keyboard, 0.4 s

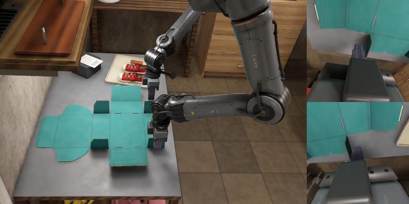R 60 893 1060, 0 100 -4, -10 4 99, 0. L 86 893 773, 0 100 4, -9 -4 99, 0. Base. Camera 964, 5 66 75, 100 -8 0

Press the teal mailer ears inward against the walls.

R> d11 f1 i1 L> a8 r29 w6 i2 e9 j9 z40
